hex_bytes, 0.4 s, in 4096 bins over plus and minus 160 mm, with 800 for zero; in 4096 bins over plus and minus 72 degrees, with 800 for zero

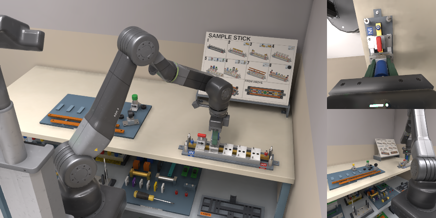R 198 858 1114, 0 100 0, 27 0 96, 30. Base. Camera 933, -1 54 84, 100 1 0

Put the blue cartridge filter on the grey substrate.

808809891800800800D53800800800
